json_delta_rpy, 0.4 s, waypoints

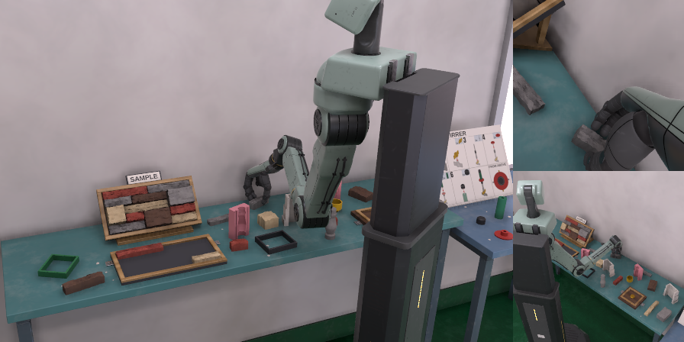R 590 -361 836, 0 0 -100, 100 -7 0, 37, tips 19 27 149, 30 83 150, 8 84 150, -14 49 79. Base. Camera -587 1273 1802, 54 -74 -39, -80 -59 2

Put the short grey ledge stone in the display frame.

{"arm": {"position": {"x": 0.2, "y": 0.1, "z": -1.1}, "rotation": {"roll": -0.1, "pitch": -0.1, "yaw": 0.0}, "grip": 0.20, "thumb": {"thumb_x": 0.1, "thumb_y": 7.7, "thumb_z": 0.0}, "index": {"index_x": 0.0, "index_y": -4.7, "index_z": -0.9}, "middle": {"middle_x": 0.0, "middle_y": -8.7, "middle_z": 0.0}, "ring": {"ring_x": 0.0, "ring_y": -0.5, "ring_z": -0.2}}}
